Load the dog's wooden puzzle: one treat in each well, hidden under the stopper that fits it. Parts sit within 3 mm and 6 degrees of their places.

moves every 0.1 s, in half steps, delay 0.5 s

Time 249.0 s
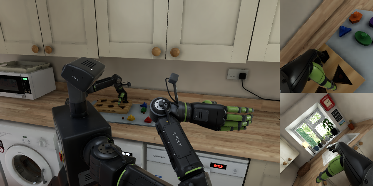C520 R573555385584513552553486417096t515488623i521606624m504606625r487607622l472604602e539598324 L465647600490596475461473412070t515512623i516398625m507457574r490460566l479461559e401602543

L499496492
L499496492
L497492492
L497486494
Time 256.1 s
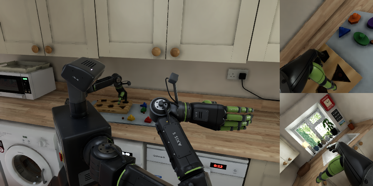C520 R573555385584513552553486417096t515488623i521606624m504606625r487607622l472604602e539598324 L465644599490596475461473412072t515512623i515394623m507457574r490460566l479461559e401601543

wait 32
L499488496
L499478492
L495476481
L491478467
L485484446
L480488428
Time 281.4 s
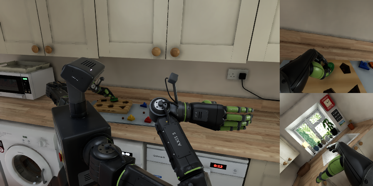C520 R573555385585513552553486417096t515488623i521606624m504606625r487607622l472604602e539598324 L443637611572570499502497400003t516464624i516439625m507455563r490457556l478459551e367592526

hold
L502500502502504500500t502489496i501510497
L506508509506510497500
L509514515507514495500
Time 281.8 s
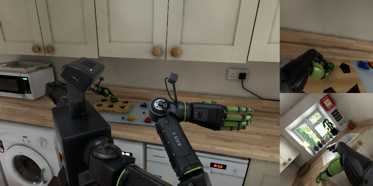C520 R573555385584513552553486417096t515488623i521606624m504606625r487607622l472604602e539598324 L443637611572570499502497400003t516464624i516439625m507455563r490457556l478459551e366591525

L509514515508514497500
L506512511506510497500
L503512504504504499500
L500512498
L499512496
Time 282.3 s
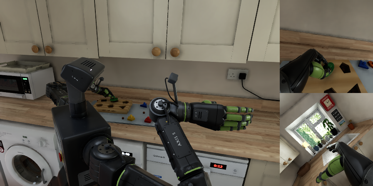C520 R573555385584513552553486417096t515488623i521606624m504606625r487607622l472604602e539598324 L444638611572569498498499400002t517464624i515438625m507455563r490457556l478459551e367593526

L502512498
L504516499
L504516497
L506514497
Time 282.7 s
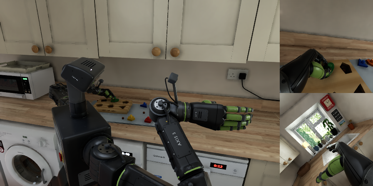C520 R573555385584513552553486417096t515488623i521606624m504606625r487607622l472604602e539598324 L445641614573568495491503400002t517464624i515438625m507455563r490457556l478459551e370596528

hold
hold
L510500496t498491497i502511497
L509488494
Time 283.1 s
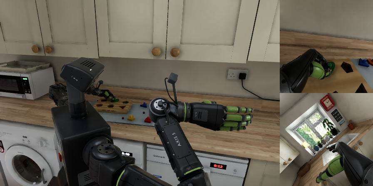C520 R573555385584513552553486417096t515488623i521606624m504606625r487607622l472604602e539598324 L444643614574568497492504400002t518463624i515438625m507455563r490457556l478459551e370596528

L502480488
L493474481
L489480484
hold
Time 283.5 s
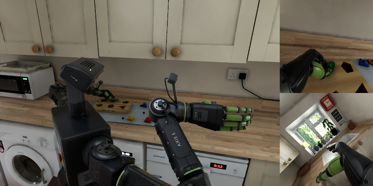C520 R573555385584513552553486417096t515488623i521606624m504606625r487607622l472604602e539598324 L444643614574567497492504400001t519463623i515438625m507455563r490457556l478459551e370596528

L500496498
hold
hold
hold
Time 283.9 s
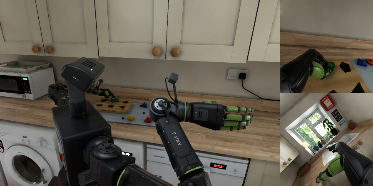C520 R573555385585513552553486417096t515488623i521606624m504606625r487607622l472604602e539598324 L444640612573568496491503400002t517463623i516438625m507455563r490457556l478459551e368595527

hold
L502498498500498500500
L502500500500494502500
L502504502501488506500
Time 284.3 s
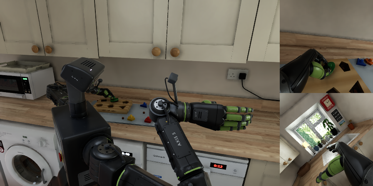C520 R573555385584513552553486417096t515488623i521606624m504606625r487607622l472604602e539598324 L443639611573568496491503400002t517463623i516438625m507455563r490457556l478459551e367595526

L503506504501482508500
L503508506501480508500
L503508504501484506500
L502508502500490502500
L500508500
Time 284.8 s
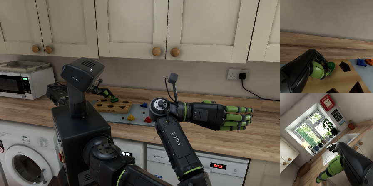C520 R573555385584513552553486417096t515488623i521606624m504606625r487607622l472604602e539598324 L444639612573568497493503400002t517463623i516438625m507455563r490457556l478459551e367594526

L500512498
L500516498
L502520500498500502500
L502526500
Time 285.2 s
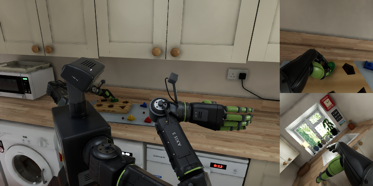C520 R573555385585513552553486417096t515488623i521606624m504606625r487607622l472604602e539598324 L444641613569572506505504400002t517463623i516438625m507455563r490457556l478459551e369590527

L502530500
L502530500
Lt498492497i501512496
hold
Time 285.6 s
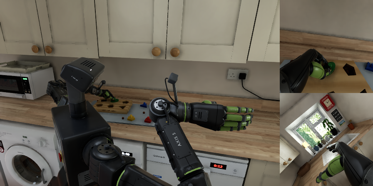C520 R573555385584513552553486417096t515488623i521606624m504606625r487607622l472604602e539598324 L444642613569571508507505400001t518463623i516438625m507455563r490457556l478459551e369590527

hold
L499520496
L496512490
L494498487t497495499
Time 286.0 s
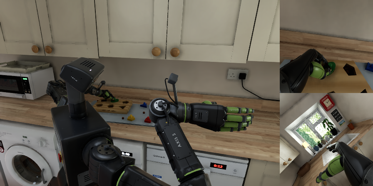C520 R573555384584513552553486417096t515488623i521606624m504606625r487607622l472604602e539598324 L444642613570571509507506400001t519462623i517438625m507455563r490457556l478459551e369590527

L493488481
Lt499497499
L499492492t499498499i500503499
Lt499503502i499497502m499502512r500502510l501502509
hold
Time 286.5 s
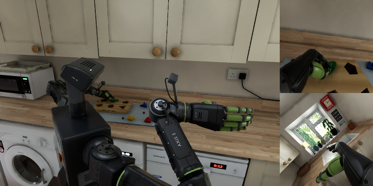C520 R573555385584513552553486417096t515488623i521606624m504606625r487607622l472604602e539598324 L443643613569572508507505400000t519460622i516438625m507455563r490457556l478459551e368589527

Lt499502502i500499502
L502498500t500498501i500501501
Li500502501
Lt500496500i500504500
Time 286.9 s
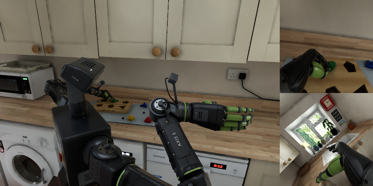C520 R573555385585513552553486417096t515488623i521606624m504606625r487607622l472604602e539598324 L442642610569572508507504400000t516458622i517446623m507455563r490457556l478459551e367588525

Lt500498500i500501500
L502494498t500497499i500502499
L505476495t500503500i500496500
L514462490t500511500i499489500
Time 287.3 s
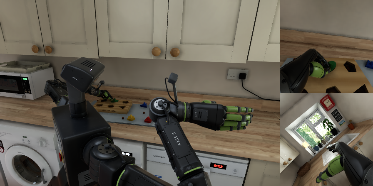C520 R573555385584513552553486417096t515488623i521606624m504606625r487607622l472604602e539598324 L442642611568572508507504400000t515460624i516445625m506457574r490459566l479461560e367588525

L540464471499496504500t500516500i499485500
L562474455497492507500
L578478447499490508500
L584482444499490508500
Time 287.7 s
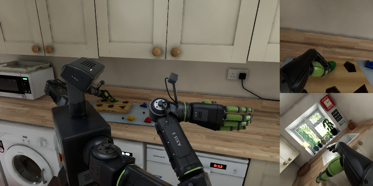C520 R573555385584513552553486417096t515488623i521606624m504606625r487607622l472604602e539598324 L442642611569572507507504400000t515459625i516447626m506457575r490459566l479461560e367588525

L586486441499488506500
L587492439497490507500
L587498439497490507500
L586506441497490509500
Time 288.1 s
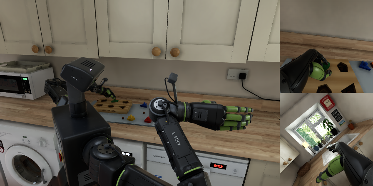C520 R573555385585513552553486417096t515488623i521606624m504606625r487607622l472604602e539598324 L449635605566574508509503400013t515473625i516433625m506456575r490459566l479461560e367586525

L584516442497490509500
L584526442497490509500
L580534442497490509500
L572536448497490507500e595542523
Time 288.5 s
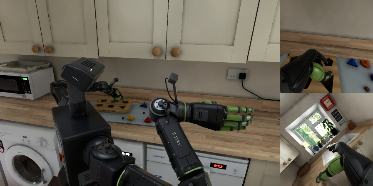C520 R573555385585513552553486417096t515488623i521606624m504606625r487607622l472604602e539598324 L468633593561578513517502402016t515475625i515431625m506456575r490459566l479461560e374592531

L562532455499492506500
L545524466499494504500
L523514480498498502500
hold
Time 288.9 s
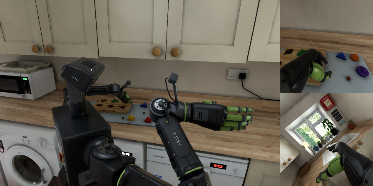C520 R573555385585513552553486417096t515488623i521606624m504606625r487607622l472604602e539598324 L486637581556582516525502403016t515475625i515431625m506456575r490459566l479461560e390603540

hold
hold
hold
hold
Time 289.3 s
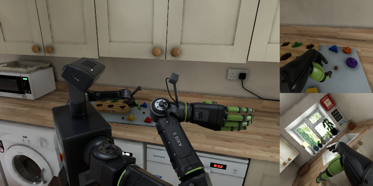C520 R573555385584513552553486417096t515488623i521606624m504606625r487607622l472604602e539598325 L499644572551584518531501405016t515475625i515431625m506456575r490459566l479461560e407611543

hold
hold
hold
hold
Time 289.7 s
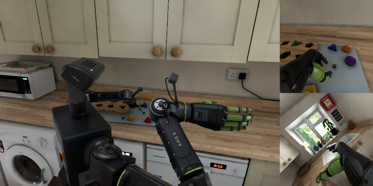C520 R573555385584513552553486417096t515488623i521606624m504606625r487607622l472604602e539598324 L500645571551584517531501405016t515475625i515431625m506456575r490459566l479461560e408612543

hold
L496498501
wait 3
L510510511
L522522521
L528530522
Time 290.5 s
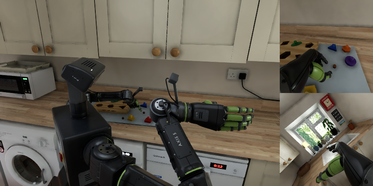C520 R573555385584513552553486417096t515488623i521606624m504606625r487607622l472604602e539598324 L500645571551584517531501405016t515475625i515431625m506456575r490459566l479461560e408612543

L525530518
L520528513
L513522508
L506512501
hold
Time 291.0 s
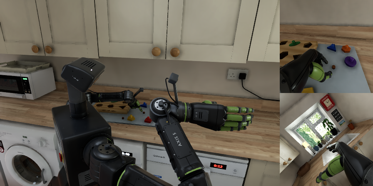C520 R573555385584513552553486417096t515488623i521606624m504606625r487607622l472604602e539598324 L502647574551584517530501405016t515475625i515431625m506456575r490459566l479461560e410613543

hold
hold
hold
hold
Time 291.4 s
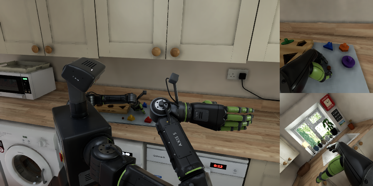C520 R573555385584513552553486417096t515488623i521606624m504606625r487607622l472604602e539598324 L507654577551585517530501405016t515475625i515431625m506456575r490459566l479461560e415616543

hold
L502498498
L504498497
L502498498
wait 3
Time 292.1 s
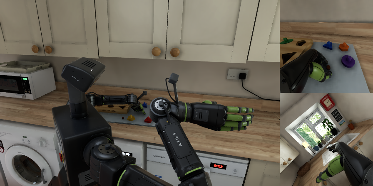C520 R573555385584513552553486417096t515488623i521606624m504606625r487607622l472604602e539598324 L508654577551584517531501405016t515475625i515431625m506456575r490459566l479461560e415617543

hold
Lt500494500i500505500
L498500498
Lt500494500i500505500
Lt500495500i500505500
Lt499495500i500505500
Lt499495500i500506500
Lt499497500i500502500
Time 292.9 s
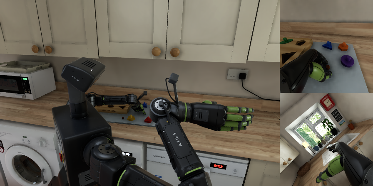C520 R573555385584513552553486417096t515488623i521606624m504606625r487607622l472604602e539598324 L508654577551584517531501405015t515474625i516432626m506456575r490459566l479461560e416617543

L498496500t500495498i501505498m500500499
L492478501500498500500t500491497i501509497m500500497r500500498l500500498
L480456503t500489496i501510496r500500497
L453442508500492500500t500493498i500506498m500500497l501500497
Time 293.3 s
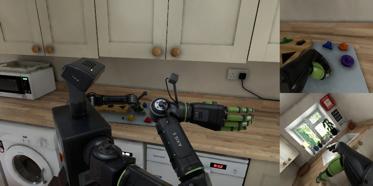C520 R573555385584513552553486417096t515488623i521606624m504606625r487607622l472604602e539598324 L508654577551584517530501405005t516468625i516438626m506457575r490459566l479461560e416617543

L421440513500486500500t501495499i501505499m500500497r500500497
L403446516500482500500t501495498m500500497r500500497l501500498
L396456519500482500500t501493498i501507498m500500497l500500498
L392472522500482500500t501492497i501508497m500500497r500500497l500500498
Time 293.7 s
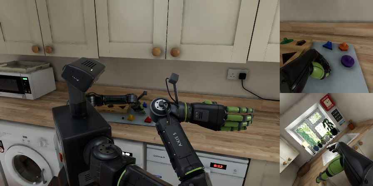C520 R573555385584513552553486417096t515488623i521606624m504606625r487607622l472604602e539598324 L508653577551585517531501405003t516467625i516440626m506456574r490459566l479461559e415617543

L388486522500482500500t501493498i501507498m500500497l500500498
L388496522500482500500t501494498i501505498m500500497r500499498l500499498
L388502520500482500500t500495499
L388508520500482500500m501500500
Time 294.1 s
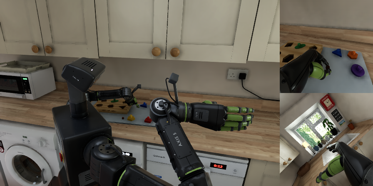C520 R573555385584513552553486417096t515488623i521606624m504606625r487607622l472604602e539598324 L493641580549584522540501408003t516467625i516440626m506456570r490459562l479461556e404610543

L394512519498482500500i500505499m500500501r500499500e434452458
L410510517498486500500i500504499l500500501e449464462
L429508514500490500500
L463504506500494502500
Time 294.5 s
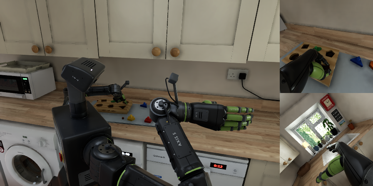C520 R573555385584513552553486417096t515488623i521606624m504606625r487607622l472604602e539598324 L469638585546584529552501414003t516467624i516440625m506456566r490459559l479460554e386601538

L488500502
hold
hold
hold
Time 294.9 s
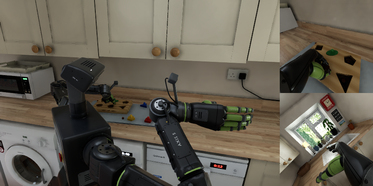C520 R573555385584513552553486417096t515488623i521606624m504606625r487607622l472604602e539598324 L447640589542584534562501421004t515467624i515440625m506456566r490458559l478460553e371590529

L500498498
hold
hold
hold
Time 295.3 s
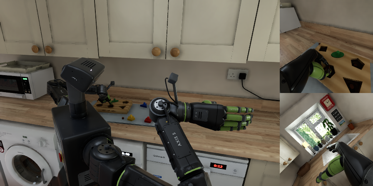C520 R573555385584513552553486417096t515488623i521606624m504606625r487607622l472604602e539598325 L442641590541584535564501423004t515466624i516440625m506456566r490458559l478460554e369588527

hold
hold
L502498500
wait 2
L502498498
hold
L502500498
L502514500t502496499m500500501r500500501
L504526499
L502528500t501496499l501500501
L502524500m500500501
L500514498
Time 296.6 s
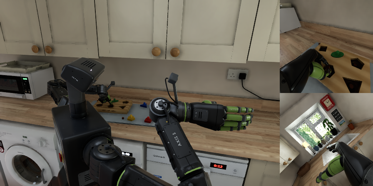C520 R573555385584513552553486417096t515488623i521606624m504606625r487607622l472604602e539598325 L442641590540585535564501423004t515466624i516440625m506456566r490458559l478460554e369589527

hold
hold
hold
hold
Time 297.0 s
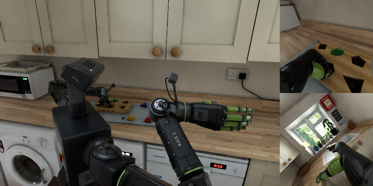C520 R573555385584513552553486417096t515488623i521606624m504606625r487607622l472604602e539598325 L442646590540585535564501423004t517467624i516440625m506456567r490458560l479460554e370589528

hold
hold
L500500498
L498502498
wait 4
